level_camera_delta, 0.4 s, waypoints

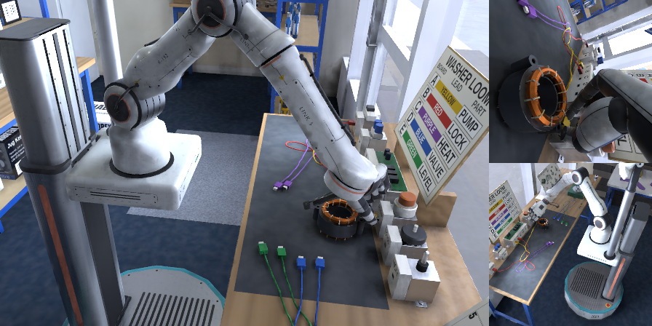R 349 651 825, 51 86 6, 8 -11 99, 5, tips 22 48 176, 23 84 178, 9 64 89, -14 62 79, -31 59 72. Base. Camera 1555, 1 52 85, 100 -3 0

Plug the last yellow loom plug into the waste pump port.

R505500499500500500495t501526491i504475490m500500500r500500500l501500500 B500500500
